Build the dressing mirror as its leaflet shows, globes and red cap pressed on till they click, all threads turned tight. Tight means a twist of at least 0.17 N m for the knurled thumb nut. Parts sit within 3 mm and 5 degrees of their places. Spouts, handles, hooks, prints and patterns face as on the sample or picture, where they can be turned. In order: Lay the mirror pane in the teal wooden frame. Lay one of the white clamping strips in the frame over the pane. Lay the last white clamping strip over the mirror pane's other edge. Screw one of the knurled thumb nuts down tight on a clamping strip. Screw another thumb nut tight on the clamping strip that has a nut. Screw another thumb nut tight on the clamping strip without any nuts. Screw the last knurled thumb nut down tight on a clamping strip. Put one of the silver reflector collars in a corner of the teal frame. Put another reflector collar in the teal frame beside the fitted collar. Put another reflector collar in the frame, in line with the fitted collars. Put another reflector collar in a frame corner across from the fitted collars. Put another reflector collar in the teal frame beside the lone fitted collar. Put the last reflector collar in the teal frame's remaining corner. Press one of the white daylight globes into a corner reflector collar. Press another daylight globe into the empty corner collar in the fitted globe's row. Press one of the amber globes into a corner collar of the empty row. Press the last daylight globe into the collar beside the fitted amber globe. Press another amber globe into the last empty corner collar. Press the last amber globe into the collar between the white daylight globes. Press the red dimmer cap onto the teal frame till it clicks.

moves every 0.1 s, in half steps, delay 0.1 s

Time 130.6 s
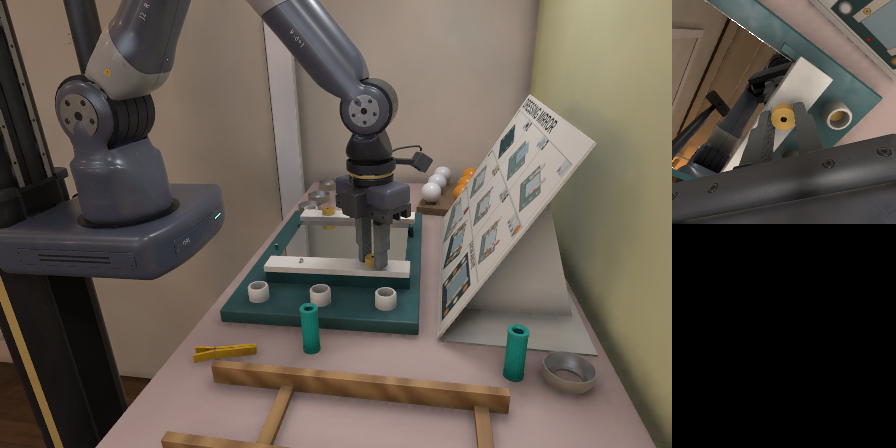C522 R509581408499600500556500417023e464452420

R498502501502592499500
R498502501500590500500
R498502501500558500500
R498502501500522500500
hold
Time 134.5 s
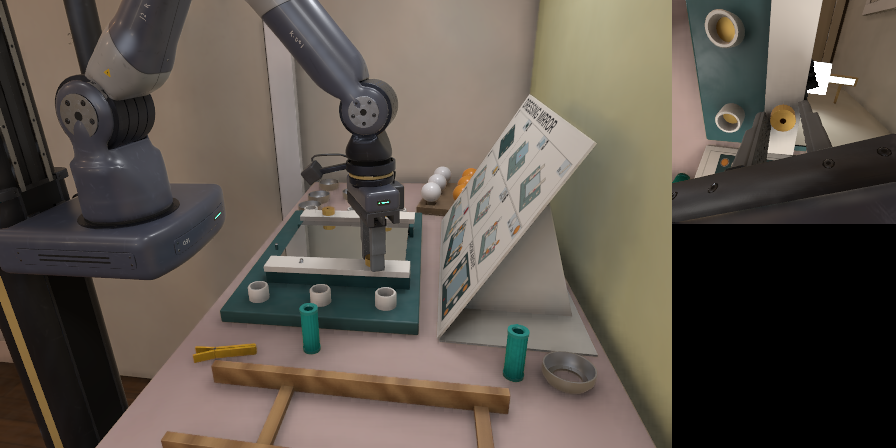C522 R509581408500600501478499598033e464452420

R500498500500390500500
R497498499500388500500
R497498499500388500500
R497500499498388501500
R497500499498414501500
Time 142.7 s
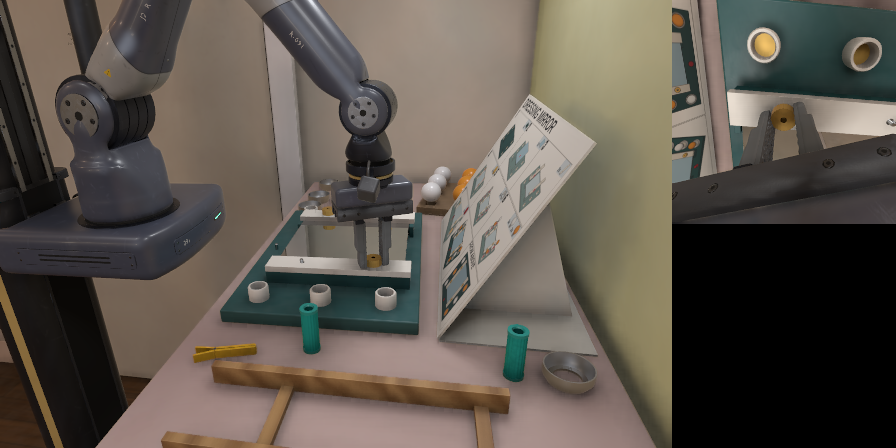C522 R509581408500600500402500482023e464452420

R497498499500588500500
R497498499500608500500
R497498499502612499500
R497498499502612499500
R497498499500612500500
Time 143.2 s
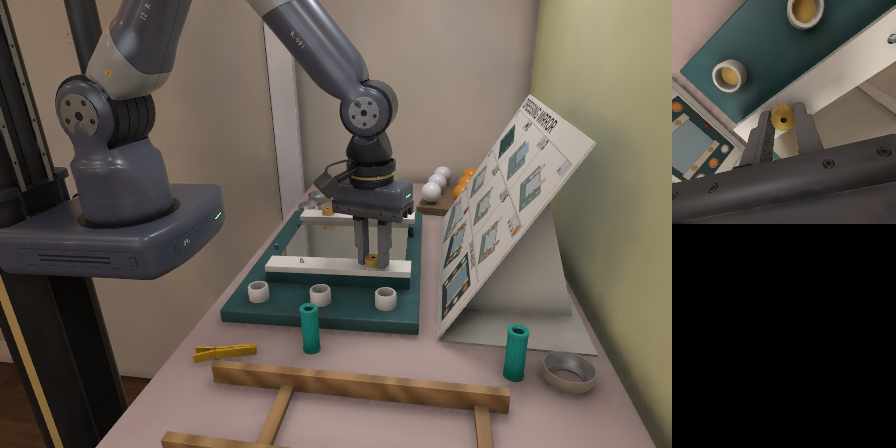C522 R509581408500600500421500562023e464452420

R496498500500612500500
R496498500502612499500
R496498500502612499500
R496498500500612500500
R496498500500614500500
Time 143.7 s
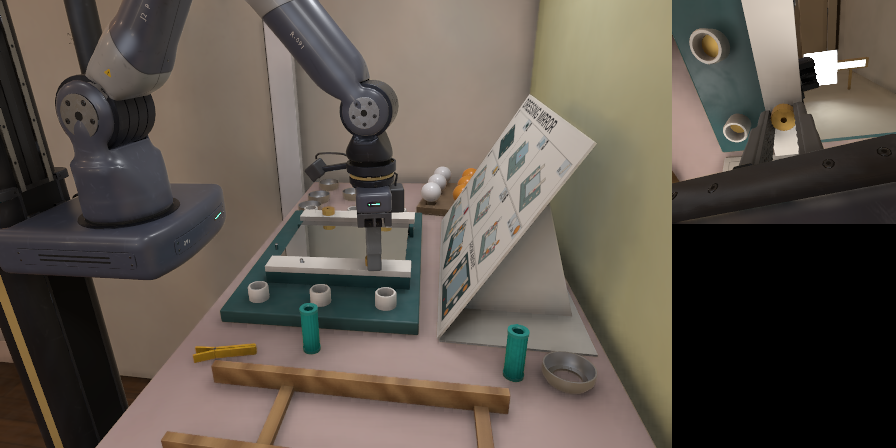C522 R509581408500600500514500599023e464452420

R497500502500612500500
R497500502502612499500
R497500502502612499500
R497500502502612499500
R497500502502612499500
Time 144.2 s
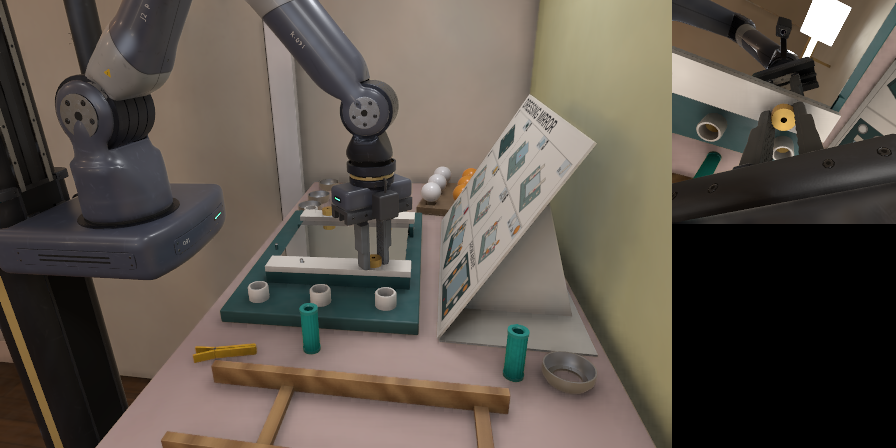C522 R509581408500600500593500538023e464452420

R497500502502612499500
R497500502502612499500
R497500502501612497500
R499500503499614498500
R499500503500612500500
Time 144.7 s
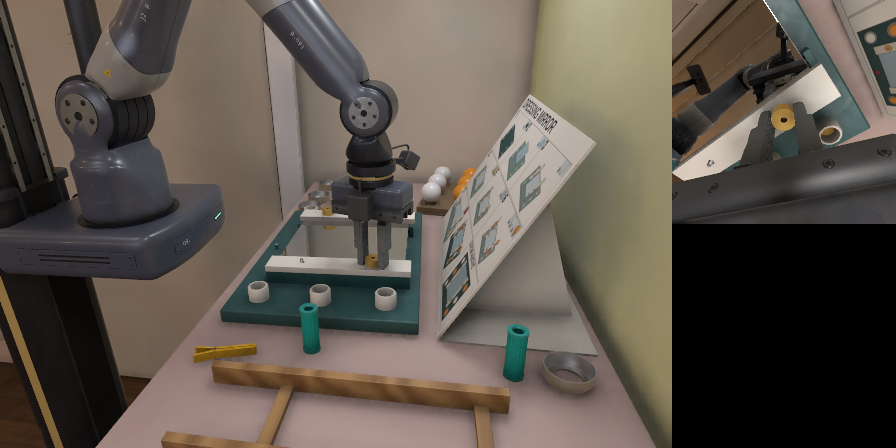C522 R509581408500600501586501448023e464452420

R499500503499612498500
R498500501499612498500
R498500501499606498500
R498500501499566498500
R498500501499524498500
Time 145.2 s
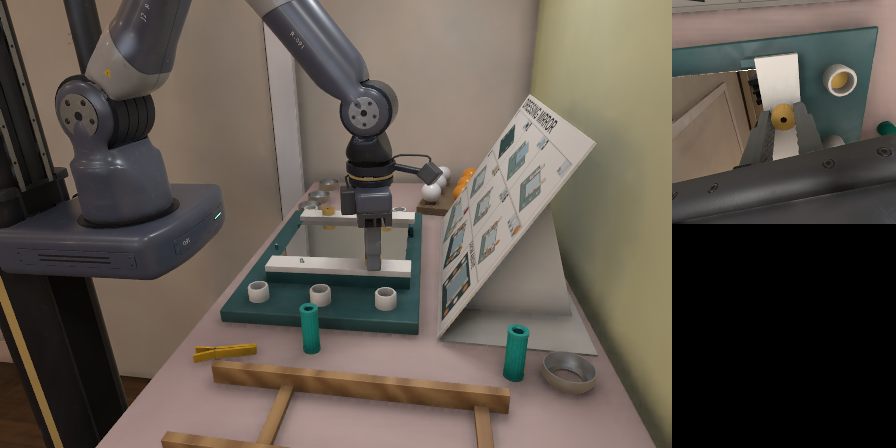C522 R509581408499600500500500400023e464452420

hold
hold
R498500501500500500510
hold
hold
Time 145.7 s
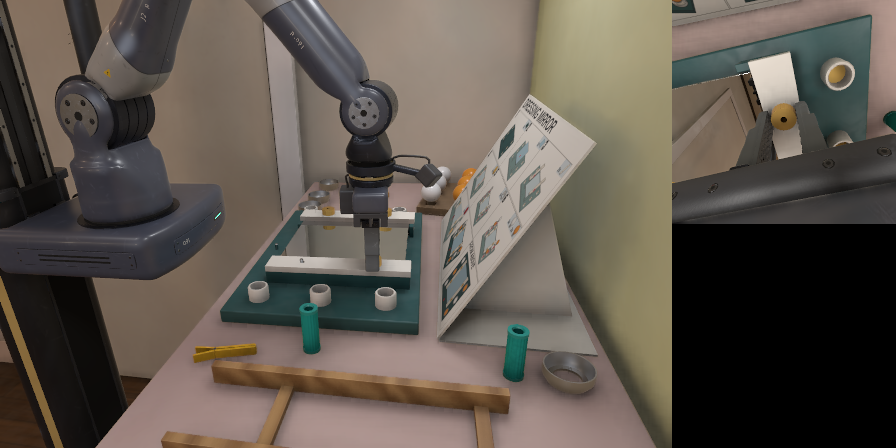C522 R509581408499600501489500401028e464452420

hold
R500500500499492498500
R500500500499452498500
R500500500500412500500
R497500499500392500500
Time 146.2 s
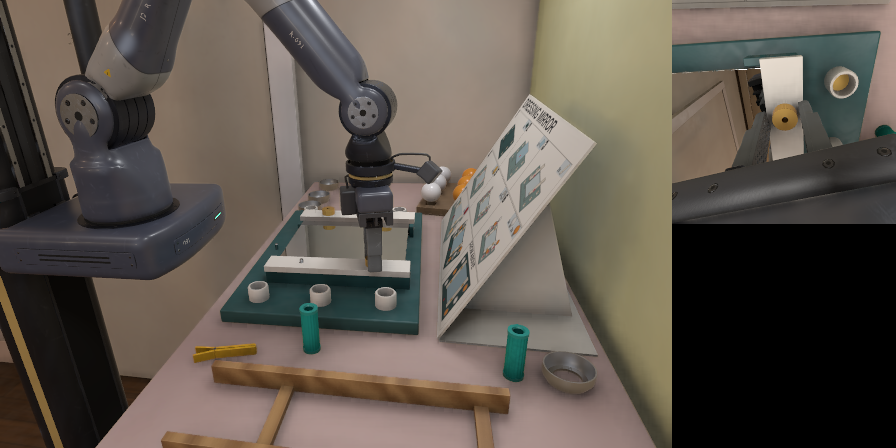C522 R509581408500600500504500400033e464452420

R497500499500386500500
R497500499498388501500
R499500498498388501500
R499500498500388500500
R497500499500388500500
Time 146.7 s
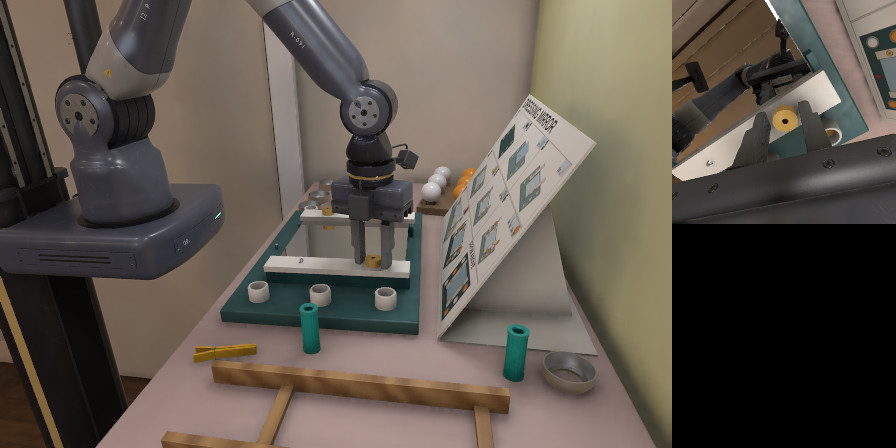C522 R509581408499600500592501461033e464452420

R499500498500388500500
R499500498500388500500
R499500498499388498500
R497500499499388498500
R499500498500386500500
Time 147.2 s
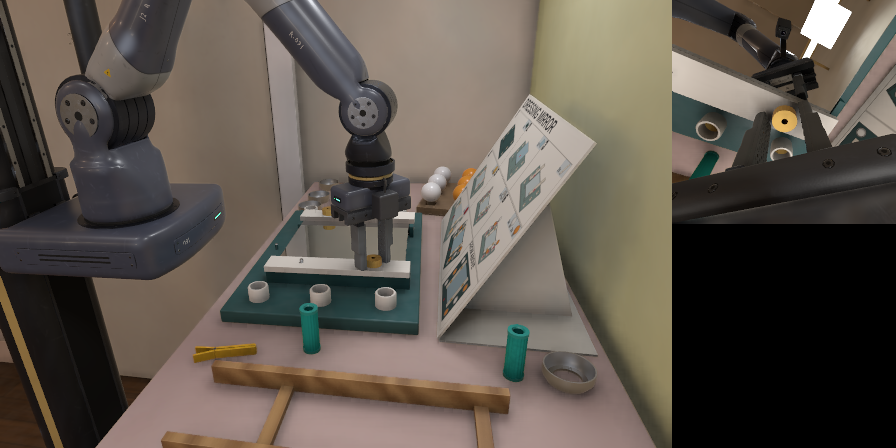C522 R509581408500600501580500559033e464452420

R499500498498388501500
R500500500498388501500
R500500500500390500500
R499500498500388500500
R497500499500388500500
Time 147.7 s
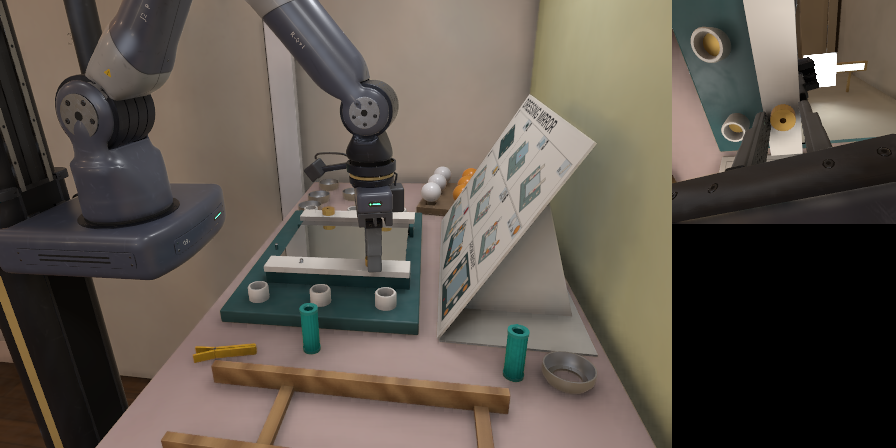C522 R509581408500600501489499599033e464452420

R497500499500388500500
R497500499500388500500
R497500499499388498500
R497500499499390498500
R499500498498388501500
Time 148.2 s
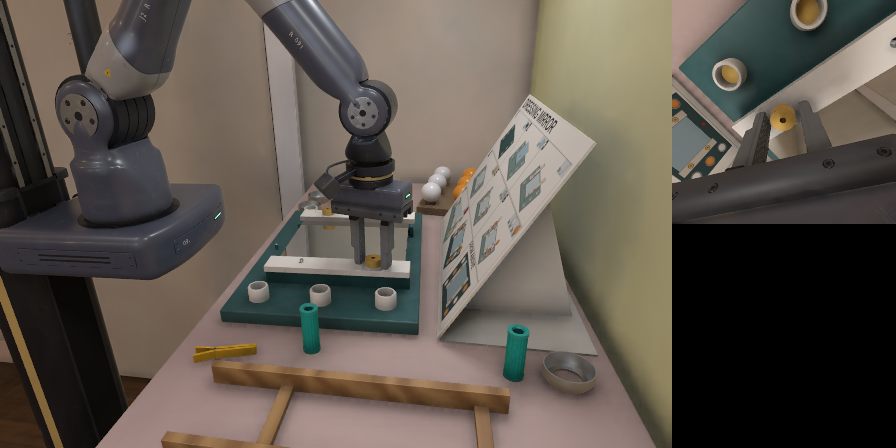C522 R509581408500600501409500541033e464452420

R499500498498386501500
R500500500500388500500
R498500501500396500500
R497500499499434498500
hold
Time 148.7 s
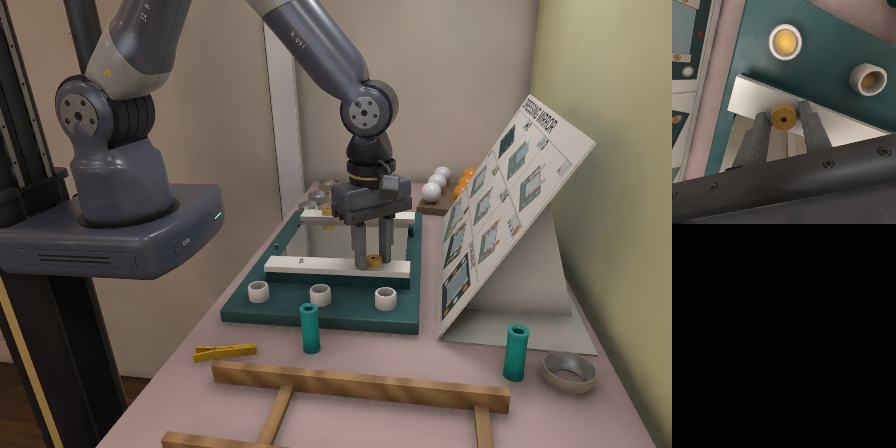C522 R509581408499600500415500447033e464452420

hold
R500500500500500500500
hold
R500500500500500500467
hold
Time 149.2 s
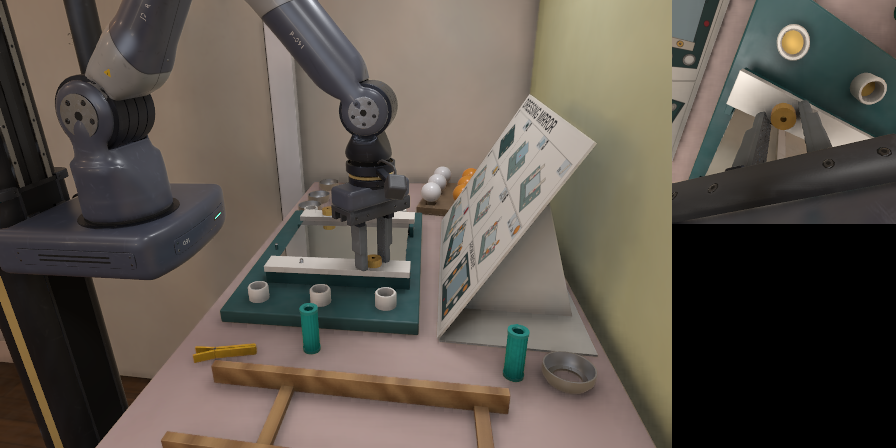C522 R509581408500600500418500443033e464452420

hold
hold
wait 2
R499500498500508500500
R499500498500546500500
R499500498500588500500
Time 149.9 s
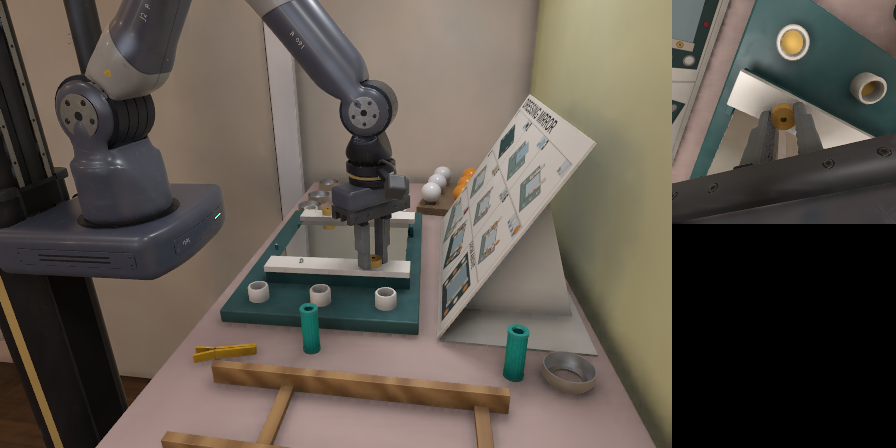C522 R509581408499600500417500445023e464452420

R499500498502608499500
R499500498501614497500
R497500499499612498500
R497500499500610500500
R497500499500612500500
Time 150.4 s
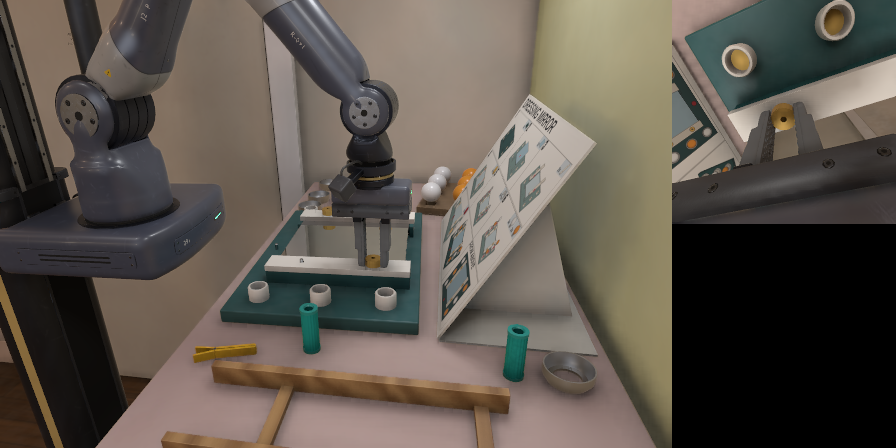C522 R509581408500600500406499535023e464452420

R497500499500606500500
R496500500499580498500
R496500500499554498500
R496500500500542500500
R496500500500538500500
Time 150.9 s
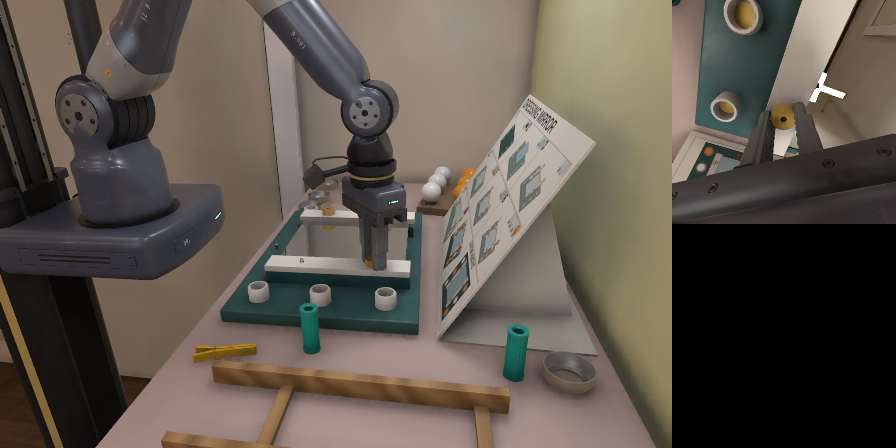C522 R509581408500600500462499592023e464452420

R496500500500536500500
R496500500500540500500
R496500500500568500500
R496500500500592500500
R496500500500578500500
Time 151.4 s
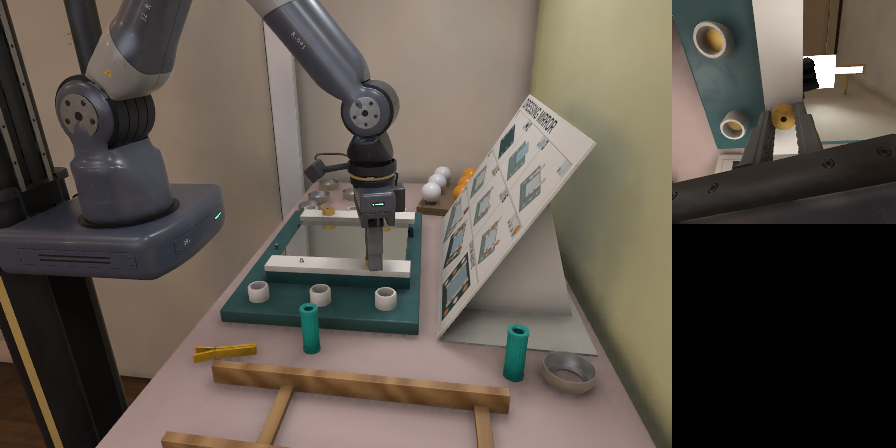C522 R509581408500600500504500600023e464452420

R496500500500552500500
R497500502500540500500
R497500502500538500500
R497500502500536500500
R497500502500542500500
